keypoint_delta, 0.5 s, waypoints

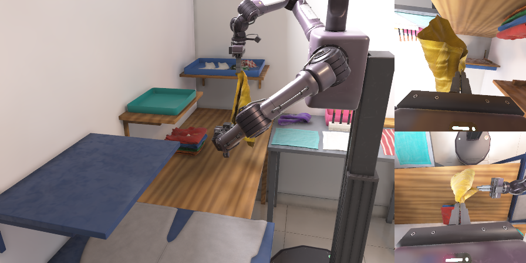R 185 356 1584, 0 100 0, -24 0 -97, 2. L 144 603 1483, 29 7 95, -96 1 29, 2. Base. Camera 1624, -1 39 92, 100 3 0

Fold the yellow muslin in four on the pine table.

R500500500499500495501500504 L497494493496504501505504499 B500500500
